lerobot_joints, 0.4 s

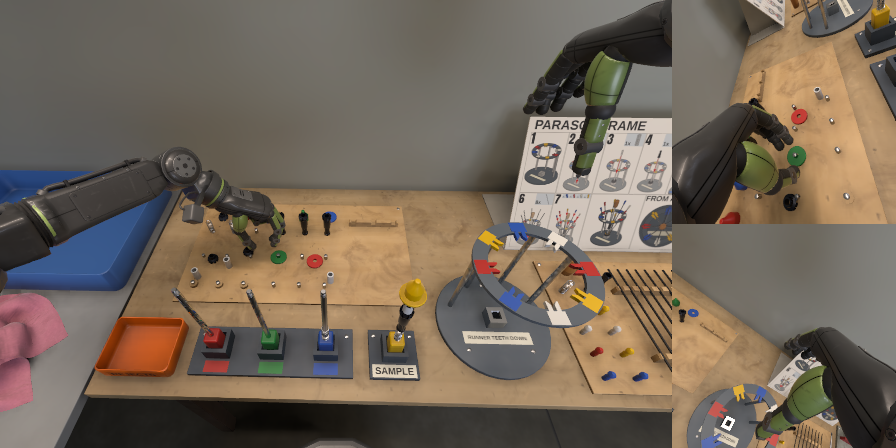R joints 107 63 -68 120 -96 98 -125, 423 -253 412, 0 0 -100, 100 0 0, 96, tips 15 -12 123, 21 106 124, 4 106 125, -13 107 122, -28 104 102. L joints 72 42 -87 76 112 -55 -47, 522 154 82, -13 -5 -99, -32 95 -1, 27, tips 15 -26 125, 23 -68 126, 7 -68 125, -10 -40 66, -21 -39 59. Torso joints 419. Base. Head 0 49. Camera 101 0 619, 66 0 -75, 0 -100 0
{"right_j1.pos": 107.2, "right_j2.pos": 62.7, "right_j3.pos": -68.0, "right_j4.pos": 119.6, "right_j5.pos": -95.7, "right_j6.pos": 98.1, "right_j7.pos": -125.2, "right_grip.pos": 100, "right_thumb_x.pos": 14.9, "right_thumb_y.pos": -12.0, "right_thumb_z.pos": 123.1, "right_index_x.pos": 21.1, "right_index_y.pos": 105.7, "right_index_z.pos": 124.2, "right_middle_x.pos": 3.9, "right_middle_y.pos": 106.3, "right_middle_z.pos": 125.3, "right_ring_x.pos": -12.6, "right_ring_y.pos": 106.7, "right_ring_z.pos": 121.6, "right_little_x.pos": -28.2, "right_little_y.pos": 104.4, "right_little_z.pos": 102.2, "left_j1.pos": 72.4, "left_j2.pos": 41.7, "left_j3.pos": -87.2, "left_j4.pos": 75.8, "left_j5.pos": 112.3, "left_j6.pos": -54.6, "left_j7.pos": -47.4, "left_grip.pos": 28, "left_thumb_x.pos": 14.8, "left_thumb_y.pos": -25.8, "left_thumb_z.pos": 124.6, "left_index_x.pos": 23.5, "left_index_y.pos": -68.2, "left_index_z.pos": 125.7, "left_middle_x.pos": 6.5, "left_middle_y.pos": -68.0, "left_middle_z.pos": 125.3, "left_ring_x.pos": -9.8, "left_ring_y.pos": -40.0, "left_ring_z.pos": 66.0, "left_little_x.pos": -21.5, "left_little_y.pos": -39.4, "left_little_z.pos": 59.4, "t1.pos": 419.2, "forward.pos": 0.0, "left.pos": 0.0, "turn_left.pos": 0.0, "pan.pos": -0.1, "tilt.pos": 48.7}

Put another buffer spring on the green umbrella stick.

{"right_j1.pos": 107.2, "right_j2.pos": 62.8, "right_j3.pos": -68.0, "right_j4.pos": 119.6, "right_j5.pos": -95.8, "right_j6.pos": 98.0, "right_j7.pos": -125.2, "right_grip.pos": 100, "right_thumb_x.pos": 14.9, "right_thumb_y.pos": -12.0, "right_thumb_z.pos": 123.1, "right_index_x.pos": 21.1, "right_index_y.pos": 105.6, "right_index_z.pos": 124.3, "right_middle_x.pos": 3.9, "right_middle_y.pos": 106.3, "right_middle_z.pos": 125.3, "right_ring_x.pos": -12.6, "right_ring_y.pos": 106.7, "right_ring_z.pos": 121.6, "right_little_x.pos": -28.2, "right_little_y.pos": 104.3, "right_little_z.pos": 102.2, "left_j1.pos": 71.2, "left_j2.pos": 39.3, "left_j3.pos": -83.2, "left_j4.pos": 59.5, "left_j5.pos": 112.5, "left_j6.pos": -55.5, "left_j7.pos": -56.0, "left_grip.pos": 29, "left_thumb_x.pos": 14.9, "left_thumb_y.pos": -25.7, "left_thumb_z.pos": 124.6, "left_index_x.pos": 23.5, "left_index_y.pos": -68.3, "left_index_z.pos": 125.0, "left_middle_x.pos": 6.5, "left_middle_y.pos": -68.1, "left_middle_z.pos": 125.2, "left_ring_x.pos": -9.9, "left_ring_y.pos": -40.5, "left_ring_z.pos": 65.6, "left_little_x.pos": -20.8, "left_little_y.pos": -39.4, "left_little_z.pos": 58.8, "t1.pos": 419.2, "forward.pos": -0.1, "left.pos": 0.0, "turn_left.pos": 0.0, "pan.pos": -0.1, "tilt.pos": 48.7}
